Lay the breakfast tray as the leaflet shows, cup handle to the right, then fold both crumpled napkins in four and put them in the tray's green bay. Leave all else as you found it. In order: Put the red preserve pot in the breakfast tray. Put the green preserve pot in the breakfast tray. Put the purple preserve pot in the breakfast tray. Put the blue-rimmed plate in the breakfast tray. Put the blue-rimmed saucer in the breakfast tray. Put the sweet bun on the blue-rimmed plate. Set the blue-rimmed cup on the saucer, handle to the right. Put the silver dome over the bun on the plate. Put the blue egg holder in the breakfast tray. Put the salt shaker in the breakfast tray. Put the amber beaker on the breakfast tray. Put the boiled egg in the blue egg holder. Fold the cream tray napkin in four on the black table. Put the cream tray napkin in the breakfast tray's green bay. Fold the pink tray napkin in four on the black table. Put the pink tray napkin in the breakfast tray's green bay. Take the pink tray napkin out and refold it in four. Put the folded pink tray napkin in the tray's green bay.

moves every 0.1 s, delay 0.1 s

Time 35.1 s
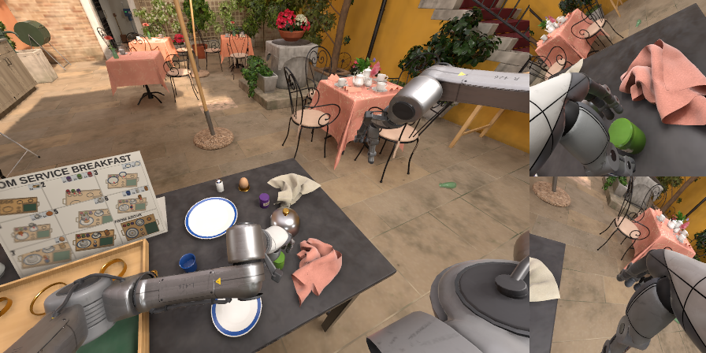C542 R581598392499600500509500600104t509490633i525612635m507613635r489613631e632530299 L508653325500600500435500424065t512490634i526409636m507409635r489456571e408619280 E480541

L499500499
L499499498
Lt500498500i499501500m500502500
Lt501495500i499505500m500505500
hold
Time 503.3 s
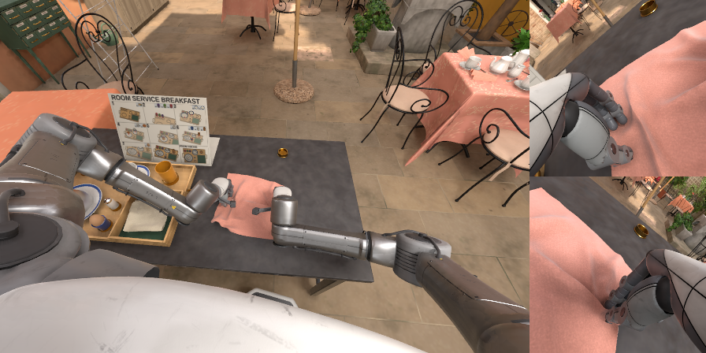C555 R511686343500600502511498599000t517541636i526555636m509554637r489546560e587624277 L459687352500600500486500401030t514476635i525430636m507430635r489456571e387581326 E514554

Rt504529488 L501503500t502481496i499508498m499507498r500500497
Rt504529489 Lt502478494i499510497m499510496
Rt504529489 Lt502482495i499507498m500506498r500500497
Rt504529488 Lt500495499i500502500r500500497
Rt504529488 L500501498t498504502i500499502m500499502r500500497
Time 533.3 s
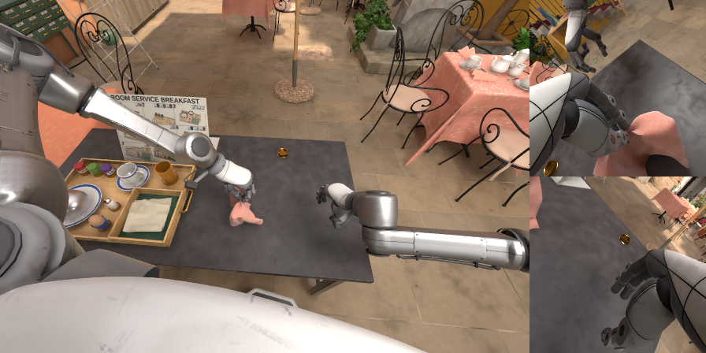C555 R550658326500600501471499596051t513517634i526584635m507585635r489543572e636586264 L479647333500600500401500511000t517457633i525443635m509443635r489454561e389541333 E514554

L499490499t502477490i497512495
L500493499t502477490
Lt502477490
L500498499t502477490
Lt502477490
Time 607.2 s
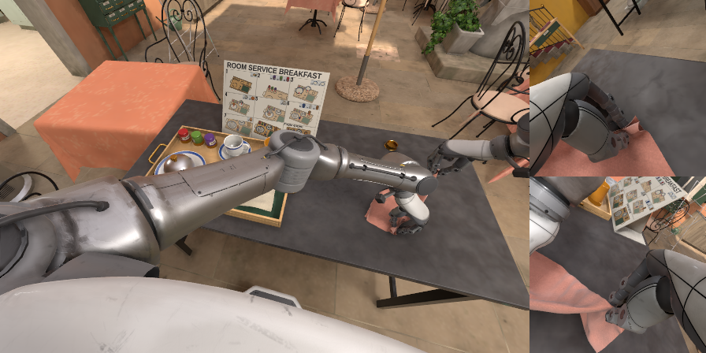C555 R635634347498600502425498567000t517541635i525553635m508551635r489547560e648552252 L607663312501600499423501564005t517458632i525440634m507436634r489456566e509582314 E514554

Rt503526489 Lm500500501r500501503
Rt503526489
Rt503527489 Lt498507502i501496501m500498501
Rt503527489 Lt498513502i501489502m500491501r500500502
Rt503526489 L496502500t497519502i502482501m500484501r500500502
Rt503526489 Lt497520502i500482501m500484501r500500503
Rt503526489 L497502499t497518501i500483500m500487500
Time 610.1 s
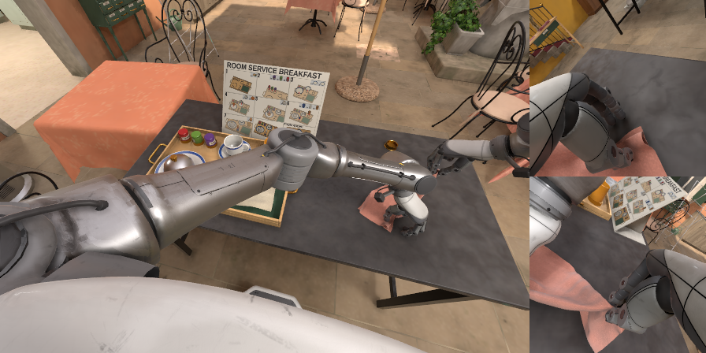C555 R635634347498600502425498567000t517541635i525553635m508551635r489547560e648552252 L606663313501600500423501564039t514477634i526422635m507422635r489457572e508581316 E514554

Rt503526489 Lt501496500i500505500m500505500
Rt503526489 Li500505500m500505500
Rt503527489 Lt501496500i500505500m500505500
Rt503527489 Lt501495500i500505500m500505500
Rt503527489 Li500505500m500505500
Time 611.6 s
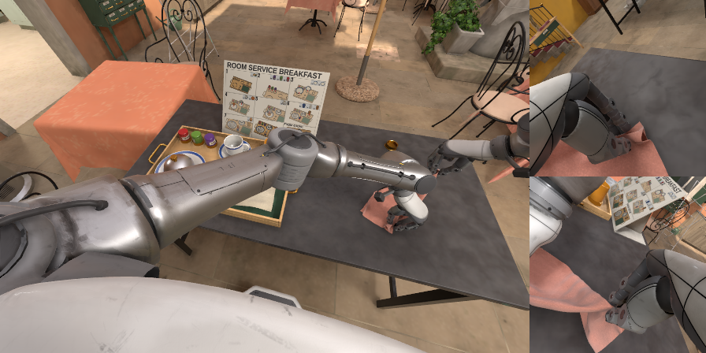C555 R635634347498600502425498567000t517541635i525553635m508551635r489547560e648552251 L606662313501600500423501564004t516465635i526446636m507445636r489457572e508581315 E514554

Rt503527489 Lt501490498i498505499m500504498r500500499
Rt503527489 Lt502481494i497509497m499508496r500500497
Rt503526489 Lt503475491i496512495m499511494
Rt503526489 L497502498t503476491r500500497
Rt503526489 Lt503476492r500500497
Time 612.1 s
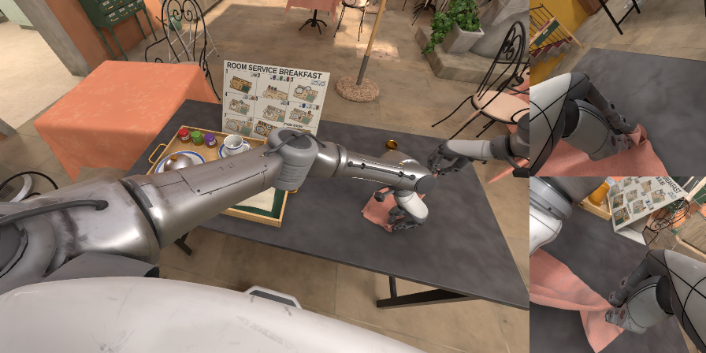C555 R635634347498600502425498567000t517541635i525553635m508551635r489547560e648552251 L606662313501600500423501564000t516463635i527449635m509446636r489457568e508581316 E514554

Rt503527489 Lt503476492r500500497
Rt503527489 Lt503476491i495509496r500500497
Rt503527489 Lt503476491r500499497
Rt503526489 Lt503476491r500499497
Rt503526489 Lt503476492r500499497
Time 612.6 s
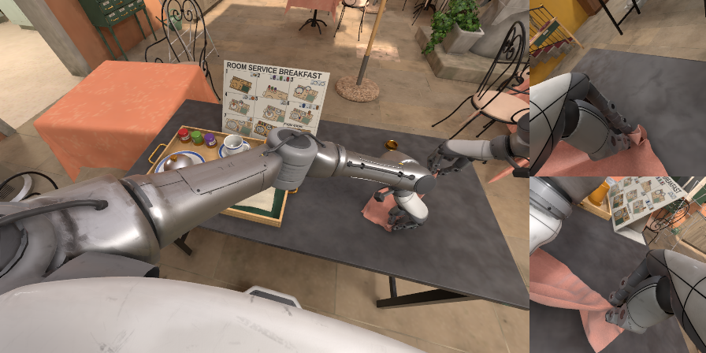C555 R635634347498600502425498567000t517541635i525553635m508551635r489547560e648552251 L606662313501600500423501564000t516463635i526449635m509446636r489456564e508581316 E514554

Rt503526489 Lt503476492r500499497
Rt503527489 Lt503476492
Rt503527489 Lt503476492r500499499
Rt503527489 Lt503476492r500499499
Rt503526489 Lt503476492m496512494
Rt503526489 Lt503476492
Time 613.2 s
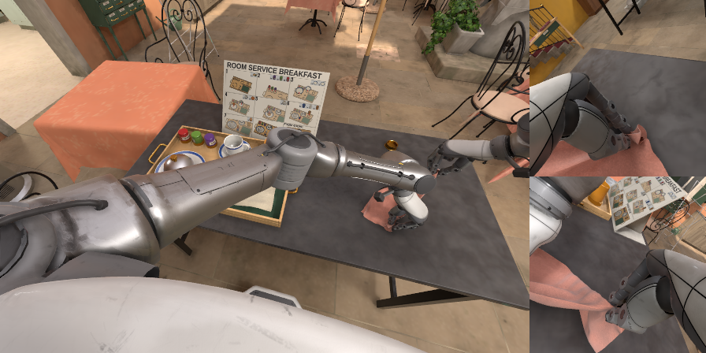C555 R635634347498600502425498567000t517541635i525553635m508551635r489547560e648552251 L606662313501600500423501564000t516462635i526448635m508446636r489454560e508581316 E514554

Rt503526489 Lt503476491
Rt503527489 Lt503477492
Rt503527489 Lt503477491
Rt503527489 Lt502478491
Rt503527489 Lt502478491
Rt503527489 Lt502478491
Rt503527489 Lt502478492
Rt503527489 Lt502478492
R499498501t503527489 L498500498t502478492
R500498503t503527489 L497497498t502477492
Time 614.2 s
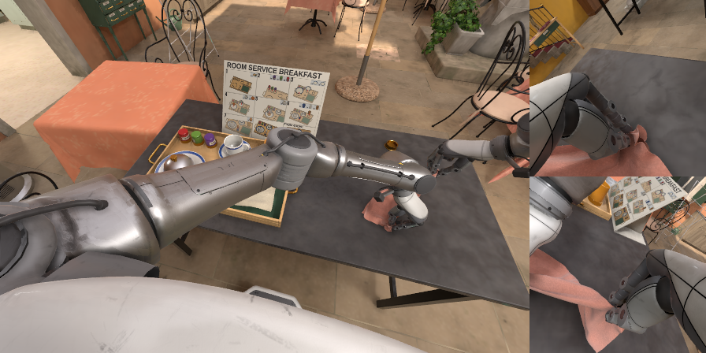C555 R635634347498600502425498567000t517541635i525553635m508551635r489547560e648552251 L606662313501600500423501564000t517461635i526448635m503451635r489454560e508581316 E514554

R500498504t503527489 L497493498t502478492
R500497505t503527489 L496488499499499500500t502478492
R500496505t503527489 L495484499t502478492
R500495505t503527489 L494482499t502478492
R501495505t503527489 L494482499t502478492
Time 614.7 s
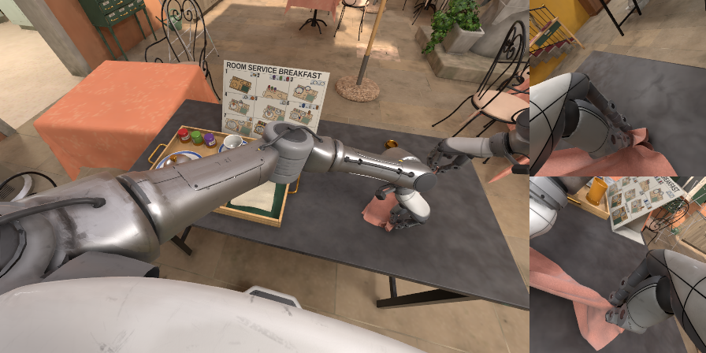C555 R635634350498600502425498567000t517541635i525553635m508551635r489547560e647552254 L605658313501600499423501564000t517460635i527447635m503451635r489454560e504578320 E514554

R501494505t503527489 L494481499t502478492
R500494504t503527489 L493480500t502478492
R499493502t503527489 L492479500499500499500t502478492e494486511
R498494501t503527489 L492480499t502478491e494486510
R498493500t503527489 L492478500t502478491e494487509
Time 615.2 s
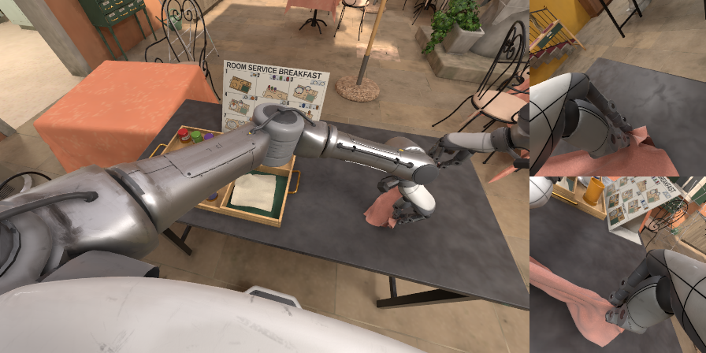C555 R636631352498600502425498567000t517541635i525553635m508551635r489547560e646552255 L602647313502600499423502564000t517460635i527447635m503451635r489454560e499571327 E514554

R497492500t503527489 L491477500500501500500t502478491e493490508
R495491500500501500500t503527489 L489476501t502479492e492489509
R492490501499502500500t503527489 L487476501500502501500t502479492e490487509
R490489501500503499500t503527489 L485475501t502479492
R490487502500503499500t503527489 L484473502499503500500t502479492
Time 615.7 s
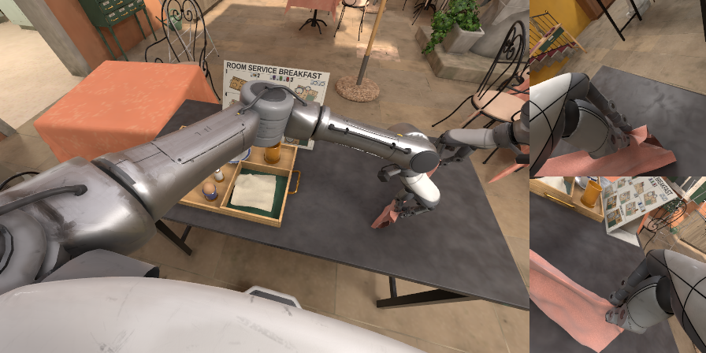C555 R634628353498600501427498568000t517541635i525553635m508551635r489547560e646549255 L598636314502600499424502565000t517460635i527447635m503451635r489454560e494563333 E514554

R490487501500503500500t503527489 L484474502499503500500t502479492
R490488501t503527489 L486477502500503500500t502479492
R492491500500502500500t503527489 L489482501500502500500t502479492
R494493500t503527489 L492487500500502500500t502479492
R496496500t503527489 L494492500t502479492
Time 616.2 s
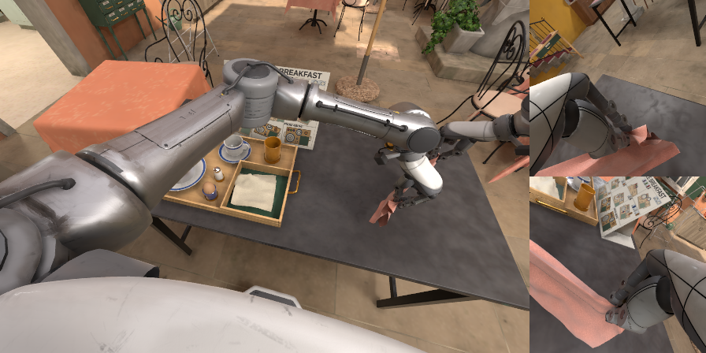C555 R630623353499600501430499571000t517541635i525553635m508551635r489547560e647546253 L592625315502600499427503568000t517460635i527447635m503451635r489454560e488558338 E514554

Rt503527489 Lt502479492
Rt503527489 Lt502479492
Rt503527489 Lt502479492
Rt503527489 L498499498t502479492
Rt503527489 Lt502479492
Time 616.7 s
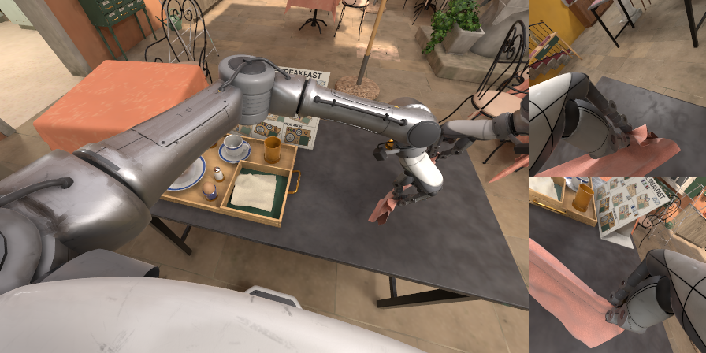C555 R630622354499600501430498571000t517541635i525553635m508551635r489547560e647546254 L591624316502600499428502569000t517460635i527447635m503451635r489454560e487557338 E514554

Rt503527489 Lt502479492
Rt503527489 Lt502479492
Rt503527489 Lt502479492
Rt503527489 Lt502479492
Rt503527489 Lt502479492
Rt503527489 L498499499t502479492
R495498501500501500500t503527489 L494499503500501500500t502479492
R491498504500503500500t503527489 L489499507500502500500t502479492e497501502
R486498508500504500500t503527489 L482499513500503500500t502479492e490500505
R482498511500505499500t503527489 L476499518500504500500t502479492
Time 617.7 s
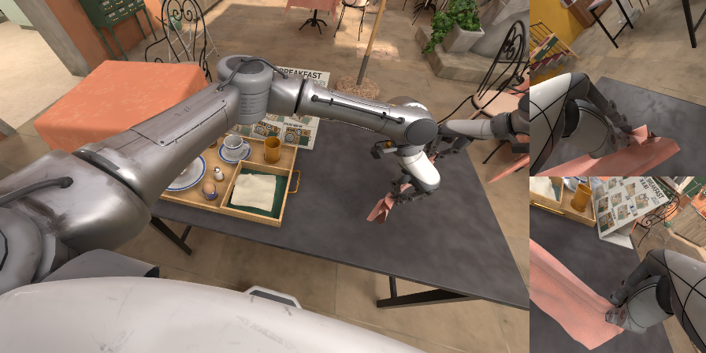C555 R627622356498600501432498574000t517541635i525553635m508551635r489547560e646546255 L587624319502600499429502571000t517460635i527447635m503451635r489454560e484557339 E514554

R478499512500506499500t503527489 L470499523500505501500t502479492
R476499513501507499500t503527489e495497513 L468499524500506501500t502479492
R477499512501508500500t503527489e495496514 L469499524500506501500t502479492
R478499511500508500500t503527489e494497515 L470499522500506501500t502479492
R480499510500507500500t503527489 L472499520501506501500t502479492
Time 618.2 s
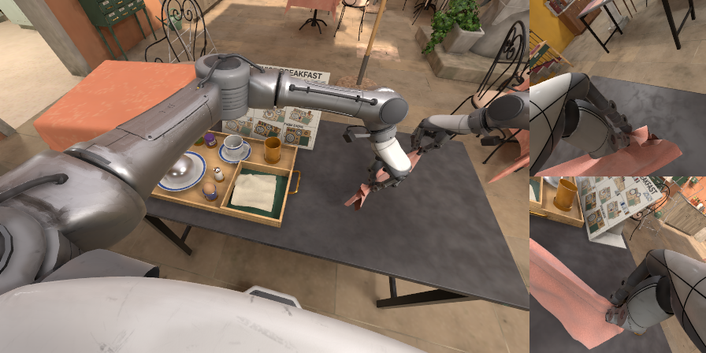C555 R618623362499600501441499581000t517541635i525553636m508551635r489547560e645544260 L574625330501600499436502577000t517460635i527447635m503451635r489454560e473559344 E514554

R481500509500506499500t503527489 L474500518501505501500t502479492
R483498508500506499500t503527489 L477498517500505501500t502479492e490498503
R484499507501505500500t503527489 L478499515500504501500t502479492
R486500506501505500500t503527489 L480499513500504500500t502479492
R487500505500504499500t503527489 L482499511500504500500t502479492
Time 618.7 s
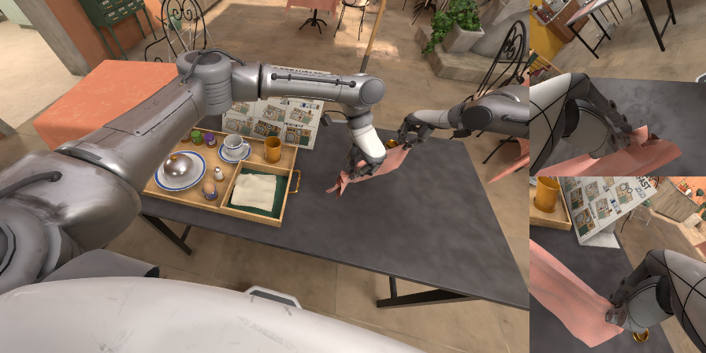C555 R609622366499600501450499586000t517541635i525554636m508551635r489547560e643543264 L562624339500600499443501582000t517460635i527447635m503451635r489454560e465558346 E514554

R488500504500504499500t503527489 L484499510500503501500t502479492
R490500503501503500500t503527489 L486500508501502501500t502479492
R492500502501503500500t503527489 L488500506501502501500t502479492
R494500501500502500500t503527489 L491500504500502500500t502479492
R496500500t503527489 L493499503t502479492
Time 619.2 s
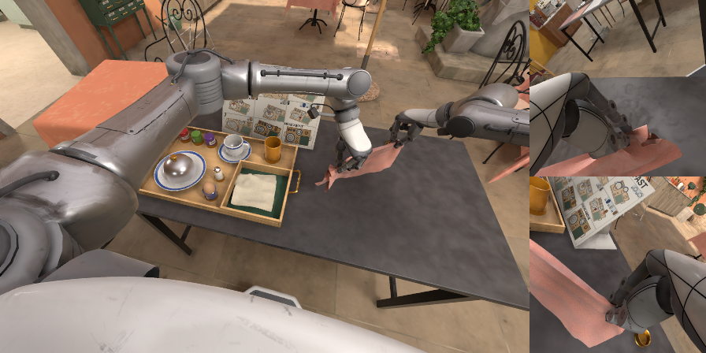C555 R604623369500600501456499590000t517541635i525554636m508551635r489547560e642543267 L555624344500600500448500585000t517460635i527447635m503450635r489454560e462559347 E514554

R497501500500501500500t503527489 L495500501t502479492
R499503498t503527489 L497502499t502479492
R500506496t503527489 L499506496t502479492
R502510494t503527489 L501510494t502479492
R503513493t503527489e500504500 L502513492t502479492
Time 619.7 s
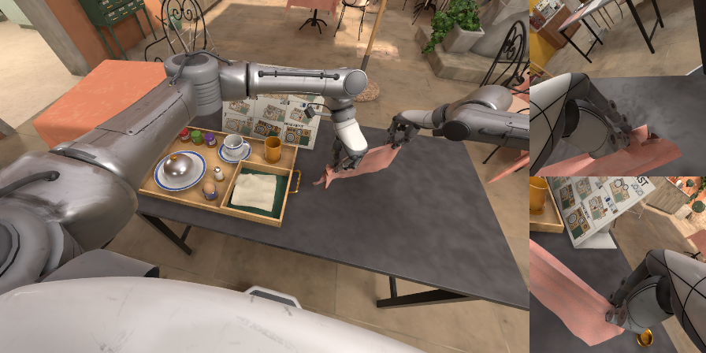C555 R604625368500600500456500590000t517541635i525554636m508551635r489547560e642545266 L555627344500600499448501585000t517460635i527447635m503450635r489454560e462561347 E514554

R503514491t503527489 L502514492t502479492
R503512491t503527489 L503513490501500500500t502479492e507506497
R504510489501500500500t503527489 L503511489502500501500t502479492e508503497
R505509487503500501500t503527489 L504509487503500501500t502479492e510500498
R506509485504500502500t503527489 L505509485503500502500t502479492e510503497
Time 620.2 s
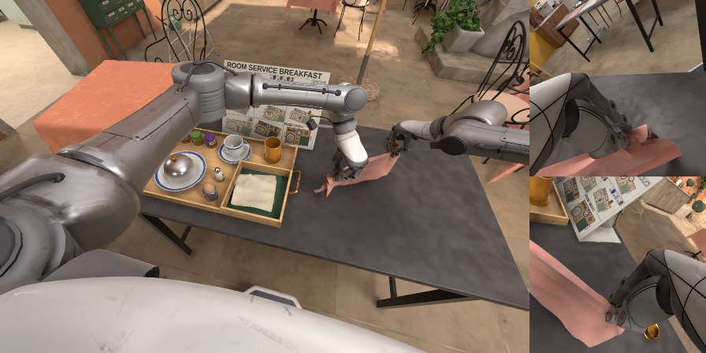C555 R606632364500600501456499590000t517541635i525554636m508551635r489547560e644548263 L557634340499600501448499585000t517460635i527447635m503450635r489454560e464564346 E514554

R506508485504500502500t503527489 L506507484504500502500t502479492e511502497
R506508485505500502500t503527489 L506508484504500502500t502479492e512500497
R506510484505500502500t503527489 L506509484505500502500t502479492
R507510484504500502500t503527489 L505509485504500502500t502479492
R506510485504500502500t503527489 L506509485504500502500t502479492
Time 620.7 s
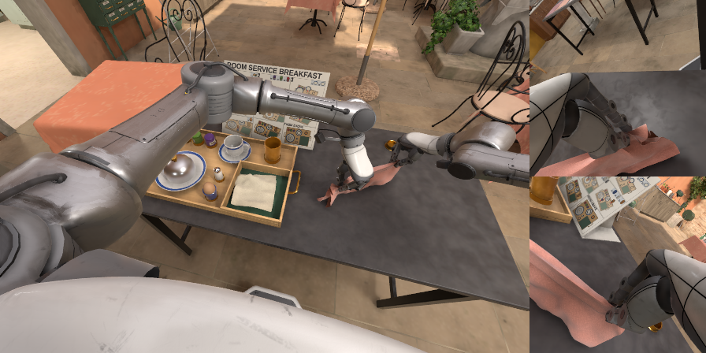C555 R609637357496600509457490590000t517541635i525553636m508551635r489547560e647552254 L560638333495600508449491585000t517460635i527447635m503450635r489454560e469563345 E514554

R506511485504500502500t503527489 L505510485504500502500t502479492
R506511485504500502500t503527489 L506511485504500502500t502479492
R506511485504500502500t503527489 L505512484504500502500t502479492
R506512485504500502500t503527489 L505512484503500502500t502479492
R506513485504500502500t503527489 L506512484503500502500t502479492
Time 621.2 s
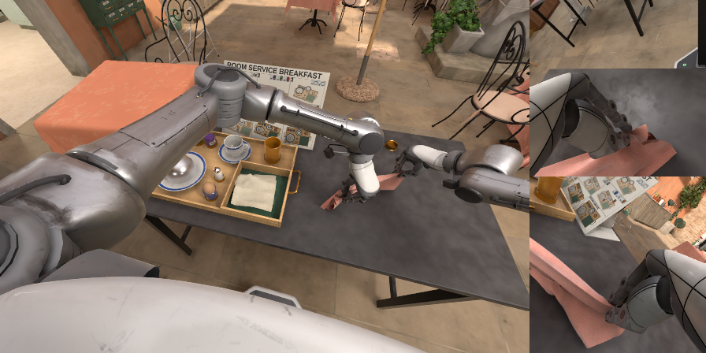C555 R613643351493598516457483589000t517541635i525553636m508551635r489547560e649557245 L563644327491599514449483584000t517460635i527447635m503450635r489454560e475564342 E514554

R506512485504500501500t503527489 L506512485504499502500t502479492
R506512485504500501500t503527489 L505513485504500501500t502479492
R506512485503500502500t503527489 L505512485504500501500t502479492
R506512486503500502500t503527489 L505512485503500502500t502479492
R505511486504500502500t503527489 L505511485503500502500t502479492
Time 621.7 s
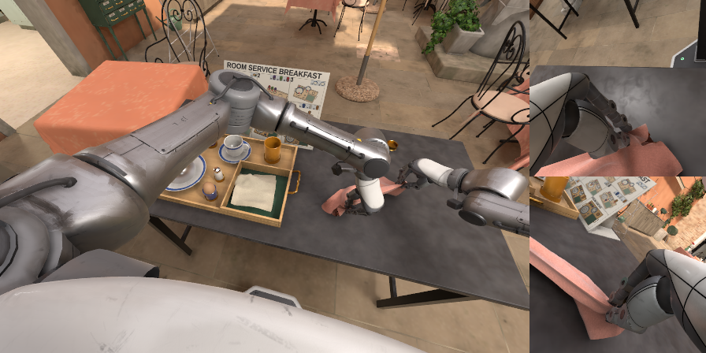C555 R616649344489597521458476587000t517541635i525553636m508551635r489547560e650563237 L567651320487597520450476583000t517460635i527447635m503450635r489454560e482566339 E514554

R505511486504500501500t503527489 L505510485503500501500t502479492e517503492
R506510486504500501500t503527489 L505509486504500501500t502479492
R505509487503500501500t503527489 L505508487504500501500t502479492
R505509487503500502500t503527489 L504508487503500502500t502479492
R504507489503500502500t503527489 L504506488503500502500t502479492
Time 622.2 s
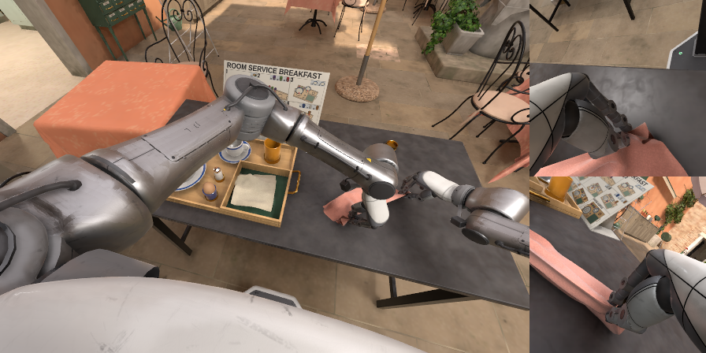C555 R619655338487595527458469586000t517541635i525553635m508551635r489547560e650569229 L570656313484595526451469582000t517460635i527447635m503450635r489454560e488567336 E514554

R504507489504500501500t503527489 L504505489503500501500t502479492
R504506489503500501500t503527489 L504505488503500501500t502479492
R504505489503500501500t503527489 L503505489503499501500t502479492
R503503492503500501500t503527489 L503503490502500501500t502479492
R502504493502500501500t503527489 L502502492502500501500t502479492
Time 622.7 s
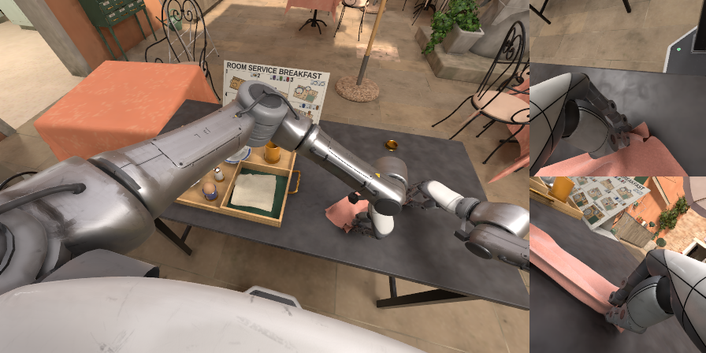C555 R621658333485593532459464584000t517541635i525553635m508551635r489547560e649572224 L572659309481593530451464580000t517460635i527447635m503450635r489454560e493568333 E514554

R501502495t503527489 L501501494t502479492
R501501496501500500500t503527489 L500501495t502479492
Rt503527489 Lt502479492
Rt503527489 Lt502479492
Rt503527489 Lt502479492
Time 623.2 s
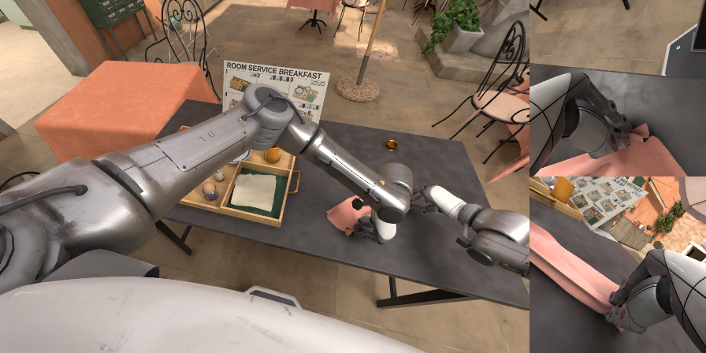C555 R622659332484593534459462583000t517541635i525553635m508551635r489547560e649573223 L573660307480593532452463580000t517460635i527447635m503450635r489454560e495568332 E514554

Rt503527489 Lt502479492
Rt503526489m498489494 Lt502479492
Rt502517493i499495498m498497497r500499502 Lt501487495i498504498m503500498r500501502
Rt499500498i501509501m500512500r500499506 Lt499502499i500488502m503488500r500503506
Rt498488500i501517501m502518501r500497510 Lt498513500i500484500m503476502r500501508
Rt497484500i500519499m501521501 Lt497516500i499480500m502478500r500500508
R498499499m501515501r500499505 Li499486499r500500506
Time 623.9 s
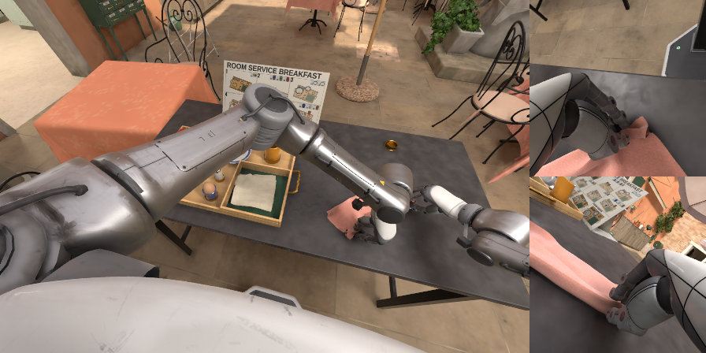C555 R622659332484593534459462583011t516537634i526564636m506564635r489544568e649573223 L573660307480593531452463580014t516465634i527436636m506434636r489456567e495568332 E514554

Rt499494500i500506499m500507500r500500502 Lt499505500m501496499
Rt500499500 Li500498500
hold
hold
L499499499
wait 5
L499500500
hold
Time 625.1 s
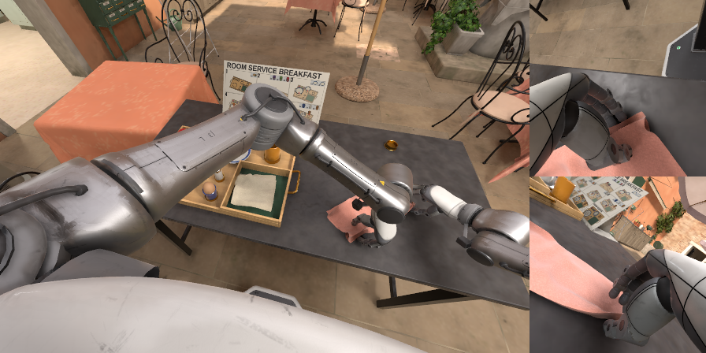C555 R622659332484593534459462583030t515527634i526574635m507574635r489544571e649573223 L573660307480593531452463579033t515474634i526425636m507425635r489456571e495568331 E514554

L499499499
hold
R498498499t500498500i500502500m500502500 L499498499t500501500i500499500m500498500
R499494497499500500500t499495500i500505500m500505500 L500494498t499505500i500495500m500495500
R500489496t499493500i500507500m500507500 L500489497499500499500t499506500i500493500m500493500
R501482495498499499500t499494500m500506500 L500483496498499498500
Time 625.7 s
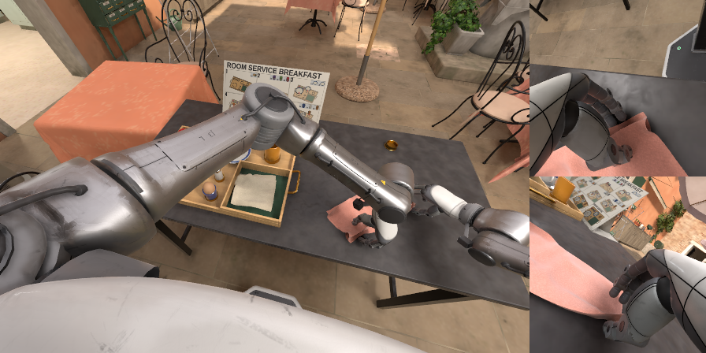C555 R623658331484593533459463584039t514523634i526578635m507578635r489544571e650570223 L573658307481593531452464580040t514477634i526421636m507421635r489456571e495568332 E514554

R499478496496497498500 L500479496497497497500
R498477499495493496500 L500478498496494496500e491490508
R498479501494489496500 L498481501494490495500t500501500
R498479503493487495500 L497482503492488494500
R498477505492485495500 L496480504492487494500
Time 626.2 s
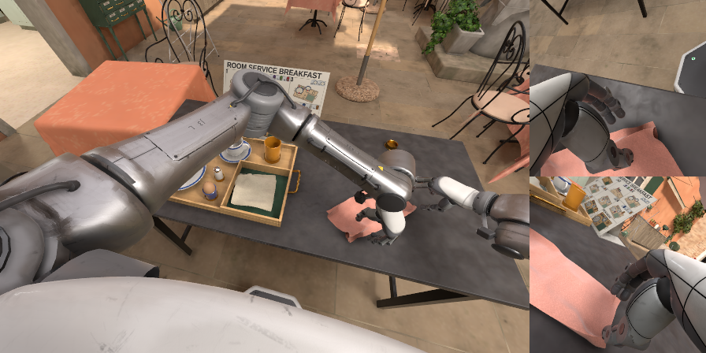C555 R623646331486597521444475579045t514520634i526581635m507582635r489544571e651549234 L573647306485597519437476574046t514480634i526418636m507418635r489456571e488563337 E514554

R498479506492484495500 L493480504493486494500
R499481507494484495500 L492481504494485494500
R499485508496483496500e491484532 L491485505496484495500
R499488508497482497500e492494528 L492488505498483496500
R499490508497482497500e493501525 L492490504499483497500
